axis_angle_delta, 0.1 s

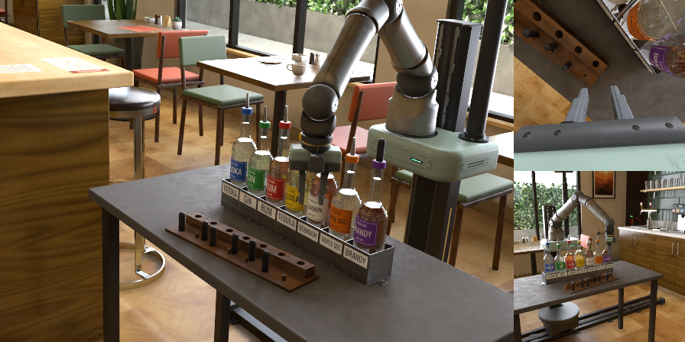R 623 203 202, 0 0 -100, -79 61 0, 34. Base. Camera 1641 1233 749, -60 -73 -32, -78 62 6

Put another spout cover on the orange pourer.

position: 2.5 -2.5 -3.6; rotation: 0.15 -0.96 -0.24 0.2
base: 0.0 0.0 0.0
